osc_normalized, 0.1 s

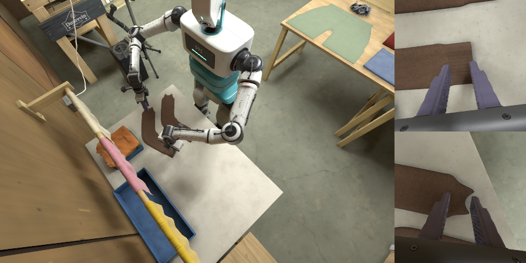R 440 -207 31, 6 9 -99, -60 -79 -11, 35. L 505 134 32, 4 -10 -99, -31 94 -10, 33. Base. Camera 640 562 1152, -26 -33 -91, -74 68 -4

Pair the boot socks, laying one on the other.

[-0.002, 0.012, -0.017, 0.000, 0.000, 0.000, 0.45, -0.007, 0.007, -0.017, -0.001, 0.006, 0.000, 0.48, 0.000, 0.000, 0.000]
